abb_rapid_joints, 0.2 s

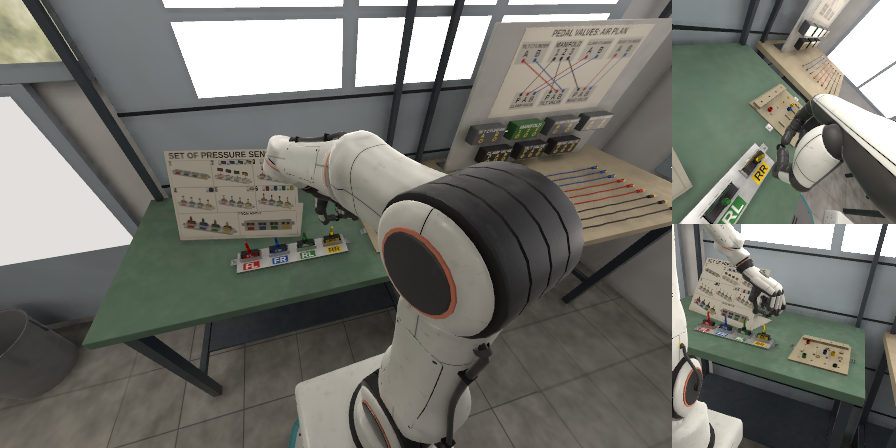R joints -13 0 112 -65 87 80, 533 -35 985, 1 -2 -100, 19 -98 2, 0, tips 25 50 155, 26 80 157, 9 62 95, -14 59 85, -31 58 77. Torso joints 422. Base. Camera 19 132 1492, 68 -21 -70, -30 -95 0
MoveAbsJ [-12.6,0.2,112.4,-65.3,86.8,80.5], vmax, fine, tool0;
g_MoveTo 0.0;
Set_thumb [24.7,50.4,154.6];
Set_index [26.1,80.3,156.8];
Set_middle [9.5,62.4,95.2];
Set_ring [-14.2,58.7,85.4];
Set_little [-30.7,57.8,77.4];
Set_torso [421.7];
Set_base [0.0,0.0,0.0];

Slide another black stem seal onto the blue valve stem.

MoveAbsJ [-18.5,3.0,109.6,-64.8,89.9,82.1], vmax, fine, tool0;
Set_thumb [25.4,53.1,154.1];
Set_index [26.7,78.4,155.8];
Set_middle [9.4,62.1,95.9];
Set_ring [-14.3,59.3,84.7];
Set_little [-30.2,57.7,77.4];
Set_base [0.0,0.1,0.0];
